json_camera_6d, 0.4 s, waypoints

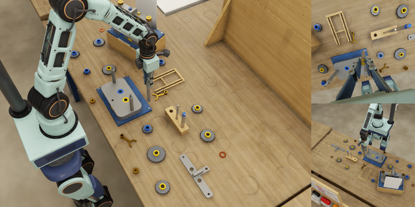R -33 -95 1416, 0 58 81, 50 70 -50, 16. Base. Camera 1301, 0 -58 -81
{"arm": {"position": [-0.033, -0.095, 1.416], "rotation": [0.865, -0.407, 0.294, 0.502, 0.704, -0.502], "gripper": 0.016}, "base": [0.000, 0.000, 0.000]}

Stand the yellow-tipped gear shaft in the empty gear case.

{"arm": {"position": [-0.122, -0.121, 1.440], "rotation": [0.865, -0.404, 0.299, 0.502, 0.706, -0.500], "gripper": 0.000}, "base": [0.000, 0.000, 0.000]}
